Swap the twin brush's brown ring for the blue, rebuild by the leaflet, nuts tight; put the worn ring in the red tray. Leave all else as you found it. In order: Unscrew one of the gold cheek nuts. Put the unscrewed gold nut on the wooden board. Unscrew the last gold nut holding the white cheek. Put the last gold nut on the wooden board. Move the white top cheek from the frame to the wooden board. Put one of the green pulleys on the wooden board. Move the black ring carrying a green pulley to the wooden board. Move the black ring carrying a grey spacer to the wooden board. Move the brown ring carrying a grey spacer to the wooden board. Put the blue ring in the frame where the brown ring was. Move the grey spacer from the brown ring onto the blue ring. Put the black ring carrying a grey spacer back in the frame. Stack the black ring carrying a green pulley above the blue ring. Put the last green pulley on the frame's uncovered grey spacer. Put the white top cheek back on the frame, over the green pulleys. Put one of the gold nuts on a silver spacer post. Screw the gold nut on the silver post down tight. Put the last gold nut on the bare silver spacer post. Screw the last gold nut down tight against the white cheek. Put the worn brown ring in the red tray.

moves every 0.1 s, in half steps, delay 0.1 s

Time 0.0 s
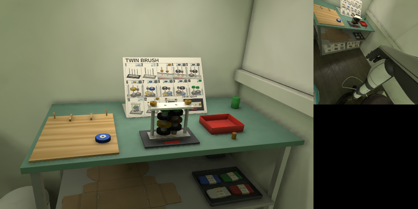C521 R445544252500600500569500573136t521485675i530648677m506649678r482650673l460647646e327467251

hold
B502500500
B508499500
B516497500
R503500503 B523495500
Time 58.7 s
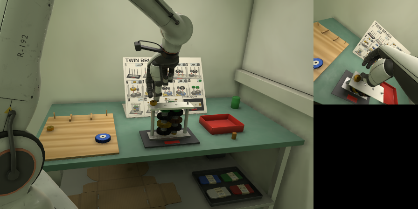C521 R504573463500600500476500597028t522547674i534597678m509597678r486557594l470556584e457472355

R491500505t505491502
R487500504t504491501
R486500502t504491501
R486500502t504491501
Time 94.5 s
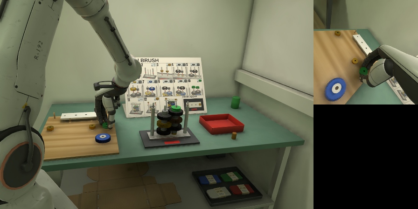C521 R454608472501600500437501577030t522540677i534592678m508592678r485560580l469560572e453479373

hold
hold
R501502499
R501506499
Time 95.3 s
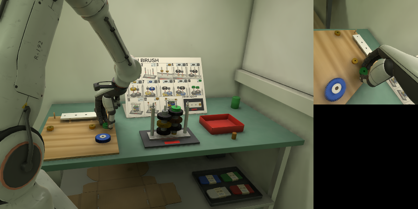C521 R454608472501600500437501577030t521540677i534591678m509592678r486561579l469560572e453479373

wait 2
Rt501508498i500497499m500495498
R501496499t500503500i500499500m500498500
Rt500499500i500501500m500501500
Rt500499500i500502500
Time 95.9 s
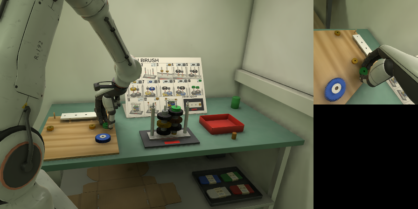C521 R454608472501600500437501577031t521539677i534592678m509592679r486561579l469560572e453479373

Rt500498500i500502500m500502500
Rt500498500i500503500m500503500
Rt500495500i500506500m500506500r500499502l500499502
Rt500500499i499500500m500500499l500500504
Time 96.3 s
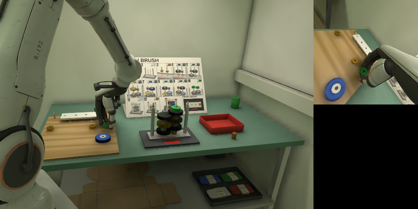C521 R454608472501600500437500577036t520537677i534595678m509595679r486561579l469560572e453479373

R500486497t501496499i500504500m500504499r500497508l501498505
R500470497t501492499i500508500m500508499r500498505l501497508
R506440495501502501500t501486500i500515500m500514500r500496506l501498505
R516412493500504500500t500486500i500515500m500514500r500497505
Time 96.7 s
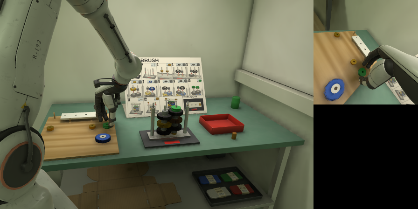C521 R454603472501600500437500578050t521531676i534602678m509603678r486558586l469557580e453478371

R536400491500506500500l501500502
R558406486499510501500r500500503l501500502
R578420481499514501500i500501500r500501502l500500502
R588432480497516500500r500501502l500500502
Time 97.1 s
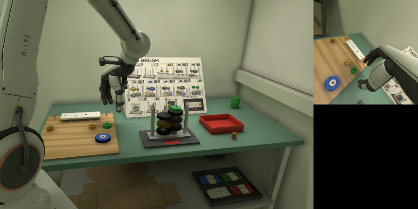C521 R463584470500600501442499581073t521519676i534614678m509614678r486555591l469556582e451473361

R594442478497518500500r500501502
R600448478499518499500r500501502l501499501
R604452477499518499500l501499501
R604456477499518499500
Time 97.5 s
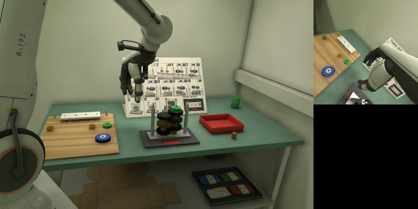C521 R484571466500600501453499588074t521519676i534614678m509614678r486557594l470556584e453472356

R606462475499520499500
R606468475499520499500
R607478477499520499500
R607490477499520499500
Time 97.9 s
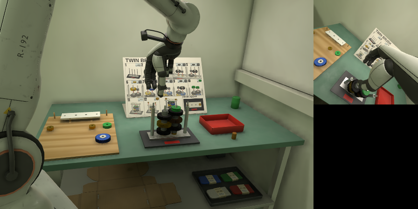C521 R507564461500600501466499594074t521519676i534614678m509614678r486557594l470556585e458472355

R590512479499516499500
R560536485499510499500
R530534491500506497500
R510514496
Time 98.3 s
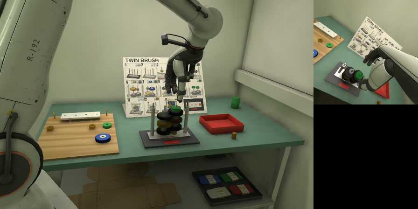C521 R524568458499600500476500597074t521519676i534614678m509614678r486557594l470556585e465475357

hold
hold
R499530499t500501500i500499500m500499500
R500558497m501500500
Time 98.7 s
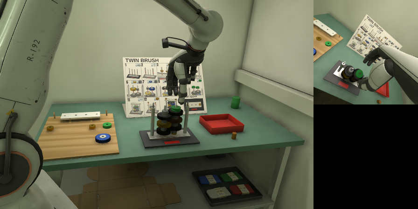C521 R525569458500600500477500597074t521519676i534614678m509614678r486557594l470556585e466475357

R500566497t500505500i500498500m500498500r500500499l500500499
R499552499t500502500i500498500m500498500r500501500l501500500
R497530497i500499500m500499500l501500500
Rt500505500i500497500m500497500r500500498l500500499
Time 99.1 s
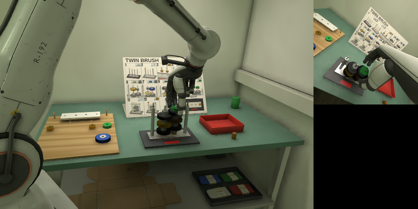C521 R524583457500600500477500597069t521522676i534612678m509612678r486557594l470556584e469477360

Rt500500501i500499500m500499500r499500500l499500500
R500498497t500504500i500498500m500498500r500500499l500500499
Rt500501500i500498500m500498500r500500501l500500501
R499500499t500507500i500492500m500492500
R499500499t500511500i500488500m500488500
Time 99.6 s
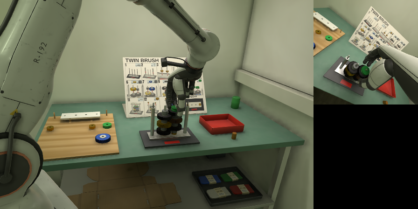C521 R524583457500600500477500597064t521525677i534610678m509610678r486557593l470556584e469477360

Rt500501500i500497500m500498500
Rt500503499i500500499m500500499r500500499l501500499
Rt501509498i499499499m500498498r500500496l501501496
Rt501514497i499495499m500495498
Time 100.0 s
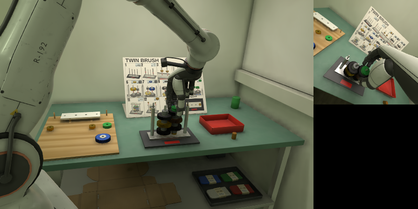C521 R524583457500600500477500597054t521528677i534604678m509604678r486557594l469556585e469477360

R499494499t501511498m500494499r500500496l501501496
R499478499t500511498i500493499m500493499r500500496l501501497
R499458499r500500496l501501497
R500446497r500501496l500501497
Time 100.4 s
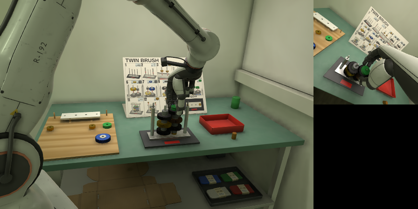C521 R524582457500600500477500597051t522531676i533604678m509604677r486557588l470557580e468477360

R497442497t501512498r500501496l500501497
R479438495499498501500
R455440490499494501500r499501496l500501497
R424460483500490500500
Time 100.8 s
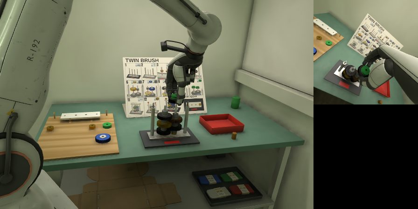C521 R523569457500600500477500597051t521531676i534603678m509604678r486558584l470558576e465475356

R402486480500488500500r499501497l500501497
R389506478499488501500r500502498
R392518478499488501500
R393526477499488501500
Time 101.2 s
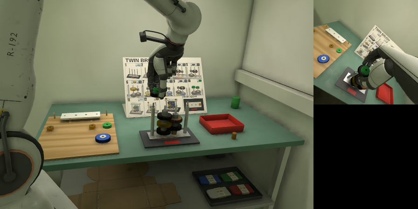C521 R503565454501600500469500595051t521531676i534603678m509604678r486559580l469560573e454470348

R396530477500488503500r499502499
R396534477500488503500
R397536478500488503500
R399536480501488501500
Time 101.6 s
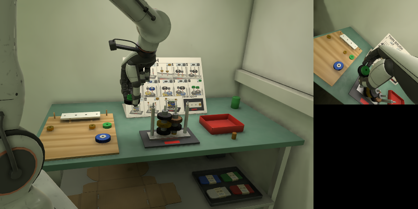C521 R480572449501600500460501592051t521531676i534603678m509604678r485561579l469560572e445468340

R397538478501488501500
R397538478500488503500
R397540478500488503500
R402540480500488503500
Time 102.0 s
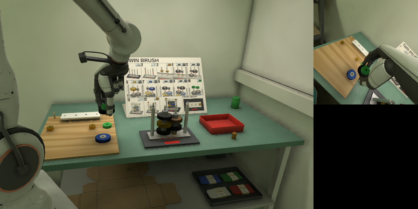C521 R457580444501600500452501588051t521531676i534603678m509604678r485561579l469560572e440467334

R402540480500488503500
R399542480501488501500
R402542480501488501500
R400544478501488504500
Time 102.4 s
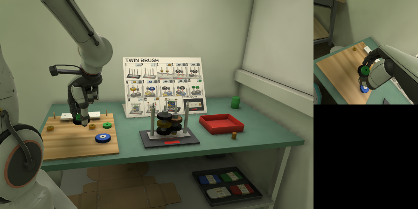C521 R435590440502600499445501583051t521531676i534603678m509604678r485561579l469560572e439467332

R404548480501490504500
R421554483503492503500
R442556488503492503500
R472544493
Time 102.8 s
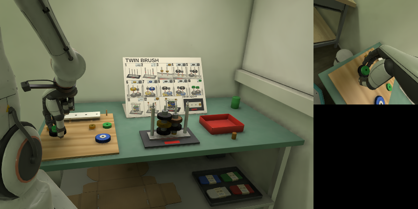C521 R415601436502600500438501579051t521531676i534603678m509604678r485561579l469560572e439467337

R493528498
R503514500
hold
hold
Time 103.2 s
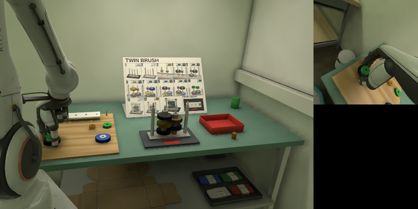C521 R411608436501600500437500577051t521531676i534603677m509603677r485561579l469560572e438468343

Rt501509499i499496500m500495499
R501498499t500503500i500499500m500498500
Rt500499500i500501500m500501500
Rt500499500i500501500m500501500
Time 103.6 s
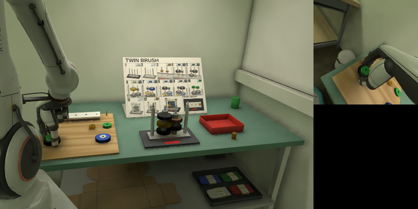C521 R411608436500600500437500577052t521530676i534603678m509604678r485561579l469560572e438468343

Rt500498500i500502500m500502500
Rt500498500i500503500m500503500
Rt500494500i500506500m500506500r500499502l500499502
hold
R503498500r500497509l501497507
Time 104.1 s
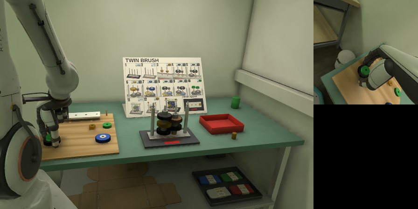C521 R411608436500600500437500577062t521525676i534609678m509609678r485560580l468559573e438468343

Rt500498500r500498506l502496506
Rr501496506l501498507
Rr501498505l501499506
Rl500501504
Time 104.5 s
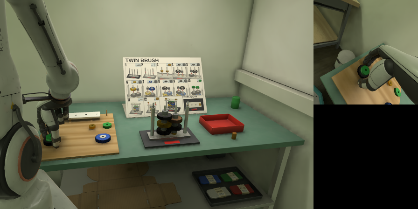C521 R411608436500600500437500577067t521523676i534610678m509611678r486556588l469556581e438468343

Rr500500503l501500503
R501488499t500496500i500504500m500503500r499501502
R503468497
R514448500500502500500r500501502
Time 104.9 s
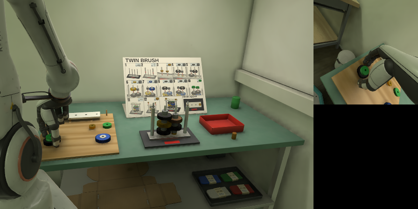C521 R411606436500600500437500577070t521521676i534612678m509612678r486556592l470556585e438468342

R535438505500504500500
R562438511499508499500
R587444514497512500500
R598454517497512500500
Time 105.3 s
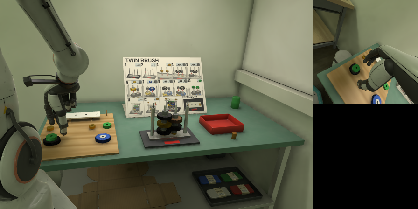C521 R421593438500600501440499580074t521519676i534614678m509614678r486557594l470556585e439467332

R603458519499512499500
R605460519499512499500
R606460516499514499500
R607462518497514497500
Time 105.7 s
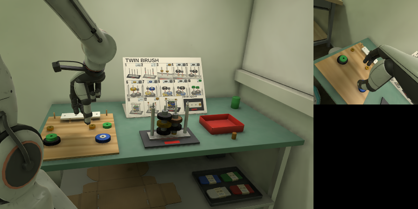C521 R443584442499600501448499585074t521519676i534614678m509614678r486557594l470556585e439467331

R604462518497512497500
R603464519499512499500
R604464518500514497500
R604466518500514497500
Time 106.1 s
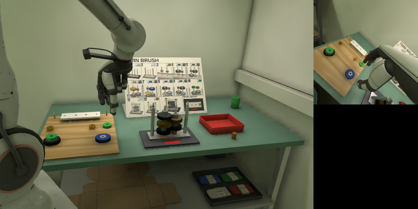C521 R465576446499600500456499590074t521519676i534614678m509614678r486557594l470556585e441467335

R605466519499514499500
R605468519499514499500
R604470518500514497500
R607474518500514497500
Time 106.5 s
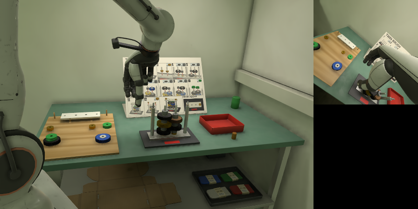C521 R488569450499600500466500594074t521519676i534614678m509614678r486557594l470556585e446468342

R607482518500512497500
R598496517500512497500
R575516512500510497500
R548520507500506497500
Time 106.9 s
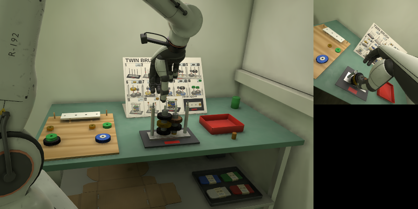C521 R510567454500600500475500597074t521519676i534614678m509614678r486557594l470556585e456471350

R518510502
R503500500501502499500
hold
hold
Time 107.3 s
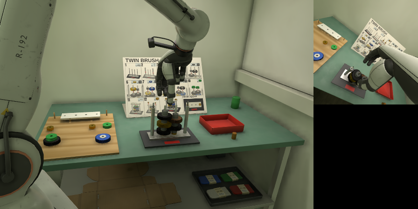C521 R514569455500600500477500597074t521519676i534614678m509614678r486557594l470556585e460472353

hold
hold
R497498497
hold
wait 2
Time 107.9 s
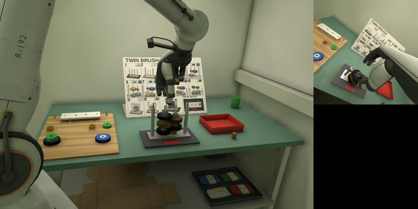C521 R514569455500600500477500597074t521519676i534614678m509614678r486557594l470556585e459472352

R499522496t500505500i500495500m500496500
R499546496i500498500m500498500r500500499l500500499
R500560497t500503500r499500500l500500499
R500558497t500501500i500499500m500499500
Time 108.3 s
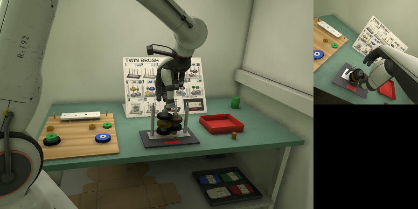C521 R514576455500600499477500597067t521523676i534611678m509611678r486557593l470556584e460473354

R500552497t500506500i499496500m500496500r500501498l500500499
R500542497t500501500i500499500m500499500r500501500l500500501
R500520497t500506500i500497500m500497500r500500499l500500499
Rt500497500i501500500m500501500r500500501l501500501
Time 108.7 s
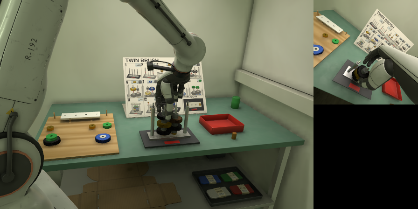C521 R514587455500600499477501597062t521526676i533609678m509609678r486558593l469556584e463475357

hold
R499498499i500501500r500500501
Rt500503500i499497500m500497500
Rt500509500i499492500m500491500
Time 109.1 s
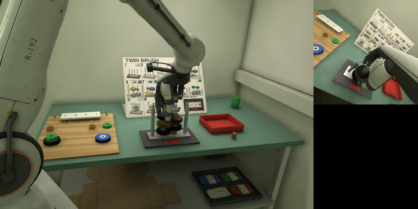C521 R514587455500600500477500597064t521524676i534609678m509610678r486557594l470556585e464475357

Rt500512500i500488500m500488500
R499500499t500503500i500499500m500499500l500500499
Rt501507499i500499500m500499499r500500497l500500497
Rt501513497i499498499m499497498r500500496l501500496
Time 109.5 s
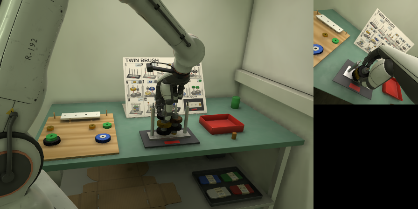C521 R514587455500600500477500597053t521529677i534603678m509604678r486557594l470556584e464475357

Ri499495499r500500496l501501496
R500494497t501513498i499492499m500493499r500500496l501501496
R500476497m500493498r500500496l501501496
R500456497r500501496
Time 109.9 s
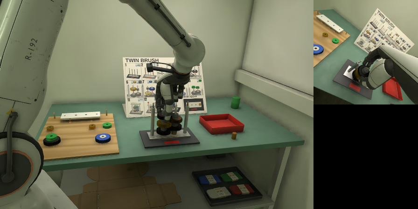C521 R514586455500600500477500597051t521531676i533603678m509603678r486557588l470557579e464475357

R499444499r500501496l500501497
R499442499i500494499m500494499r500501496l500501497
R499440499
R496446496r499501497l500501497
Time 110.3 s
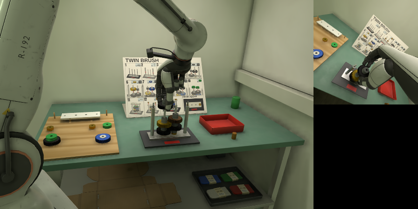C521 R514575455500600500477500597051t521530676i534603678m509603678r486558583l470558575e461473354

R479452498500496500500
R456468500500492500500
R428488502500490500500r500502498l500501499
R407506503500488500500
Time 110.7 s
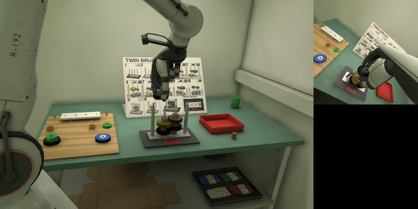C521 R507566455501600500473500596051t521531676i534602678m509603678r486558581l469559573e456471350

R401518502500486500500
R404526502499486501500
R405532501500486503500
R402534501501486501500
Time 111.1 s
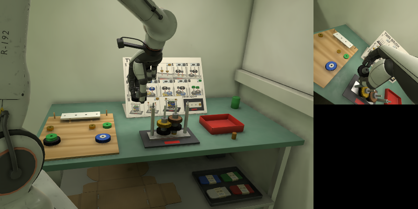C521 R486571456501600499464501593051t521531676i534602678m509603678r486560579l469560572e450469347

R405536501501486501500
R408536501501488501500
R407538503500488503500
R407538503500486503500
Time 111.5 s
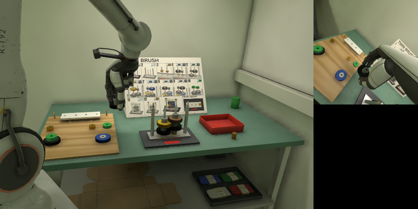C521 R465579457501600500455501589051t521531676i534602678m509603678r486560579l469560572e446469345

R408540501501486501500
R408542501503488503500
R408542501503488503500
R408542501501486501500
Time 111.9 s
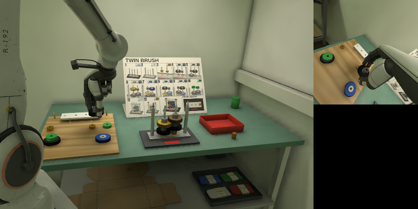C521 R444589458501600499446501584051t521531676i534602678m509603678r486560579l469560572e444469348

R409544503501486501500
R415548503503488503500
R435552501503492503500
R455554499503494503500
